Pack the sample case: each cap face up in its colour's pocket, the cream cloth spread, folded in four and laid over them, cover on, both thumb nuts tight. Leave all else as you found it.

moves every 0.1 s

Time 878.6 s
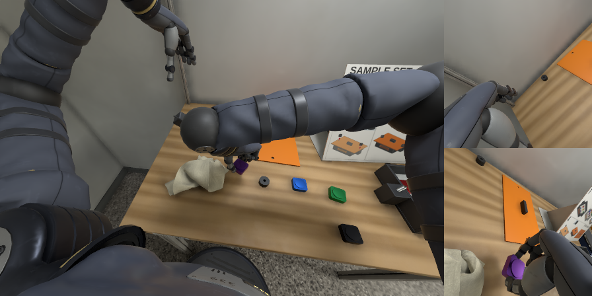C549 R511584314511599492566498575021t515521624i515571625m507543569r490540562l479540556e568524293 L472538359500600500466500406096t515512623i521394624m504394625r487393622l472396602e400537321 E520549

R499455500m500500497r500500497l500500498e497455481
R499466499m500500497r500500497l500500498e498466484
R500477500e498476487
R501488500t501514497m500500497r500501498l500501498
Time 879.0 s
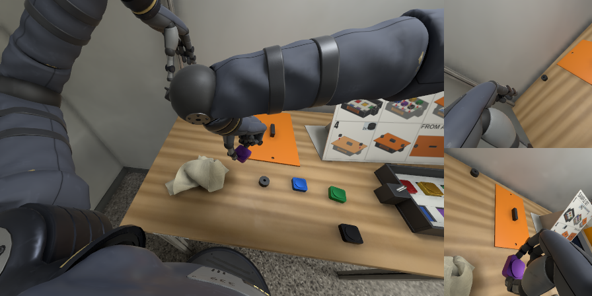C549 R511571314511599492566498575021t515521624i515571625m507543566r490540559l479540553e567508287 L472538359500600500466500406096t515512623i521394624m504394625r487393622l472396602e400537321 E520549

hold
hold
Ri502487497m500501499r500501499l500501499
B500500499
B500500490
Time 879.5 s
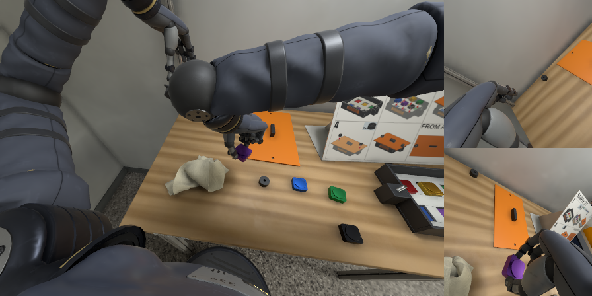C549 R511570314511599492566498575021t515521624i515571625m507544563r490541557l478542551e567508286 L472538359500600500466500406096t515512623i521394624m504394625r487393622l472396602e400537321 E520549

R500500500r499501499 B500500474
L502500500 B500500456
R503500500 B500500443
L503500500 B500500436
